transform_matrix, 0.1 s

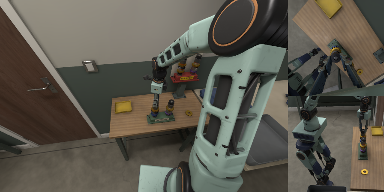R 466 102 212, 0 -1 -100, 98 -22 0, 33. Base. Camera 0 141 750, 69 6 -72, 9 -100 0
matrix: 0.221 0.975 -0.002 0.466 0.975 -0.221 -0.010 0.102 -0.010 0.000 -1.000 0.212; gripper: 0.033
base: 0.000 0.000 0.000

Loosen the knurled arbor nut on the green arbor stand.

matrix: -0.291 0.957 0.003 0.467 0.957 0.291 -0.009 0.104 -0.010 0.000 -1.000 0.212; gripper: 0.000
